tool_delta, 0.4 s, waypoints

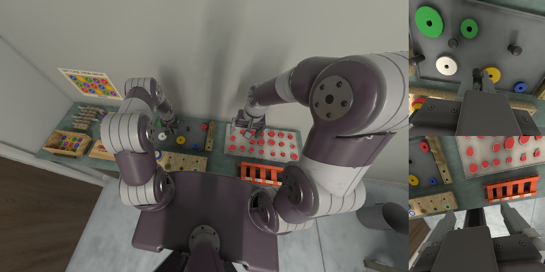R 168 555 316, 0 100 0, 99 0 -16, 94. L -192 800 469, 0 100 1, 99 0 -16, 20. Base. Camera 874, 0 88 48, 100 0 0

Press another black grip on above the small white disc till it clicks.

R500500500500500500500 L392452463500499500480 B500500500
